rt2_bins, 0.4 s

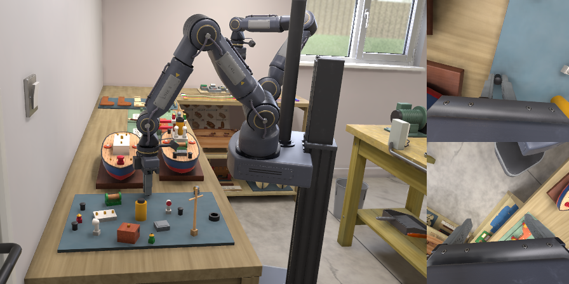R 228 -420 325, 0 1 -100, 43 90 1, 110. L 388 386 28, 0 0 -100, -52 86 0, 15. Base. Camera 4 1571 563, 15 -95 -28, -98 -17 6

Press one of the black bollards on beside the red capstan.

0 128 128 128 128 128 128 0 129 123 174 128 128 127 254 128 128 128
